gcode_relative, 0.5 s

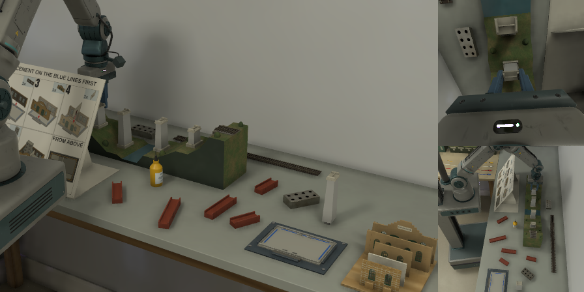R 593 7 118, 0 -1 -100, -98 21 0, 33. Camera -1038 -855 788, 88 27 -40, 30 -95 2

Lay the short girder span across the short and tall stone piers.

G91 G1 X0.1 Y0.1 Z2.2 A0.0 B0.0 C0.0 S50.1
